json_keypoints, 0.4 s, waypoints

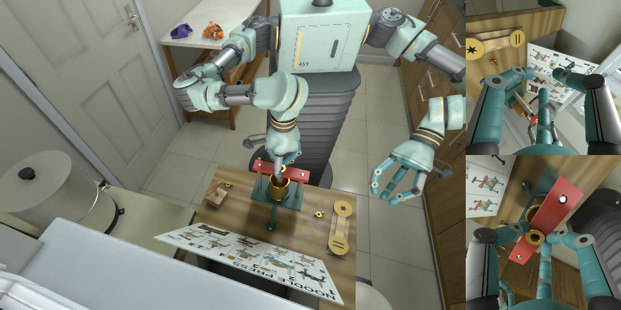R 510 -144 235, 8 3 -100, -97 22 -7, 22, tips 0 -31 146, 5 11 142, -9 10 141. L 588 119 220, 59 -50 -64, 81 41 42, 31, tips 0 24 147, 21 -12 147, -21 -11 146. Base. Camera 904 -208 774, -62 -11 -77, -7 99 -8
{"right": {"points": [499.9, -147.7, 354.9, 529.9, -148.7, 236.9, 489.3, -139.7, 233.9], "thumb": [0.0, -31.2, 146.0], "index": [5.2, 10.5, 141.7], "middle": [-9.0, 10.2, 141.0]}, "left": {"points": [518.1, 178.0, 296.5, 609.2, 129.1, 230.5, 567.7, 108.0, 208.8], "thumb": [0.0, 23.7, 146.6], "index": [20.6, -11.8, 146.9], "middle": [-20.7, -11.4, 146.3]}, "base": [0.0, 0.0, 0.000]}

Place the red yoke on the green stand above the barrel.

{"right": {"points": [499.8, -148.0, 340.8, 522.7, -147.3, 222.3, 496.6, -141.5, 220.3], "thumb": [0.0, 0.3, 130.5], "index": [5.0, -12.6, 133.6], "middle": [-8.8, -9.9, 134.8]}, "left": {"points": [517.8, 177.7, 296.7, 609.1, 128.8, 230.7, 567.5, 107.7, 208.9], "thumb": [0.0, 22.9, 146.5], "index": [20.6, -11.7, 147.0], "middle": [-20.3, -11.1, 146.5]}, "base": [0.0, -0.1, 0.000]}
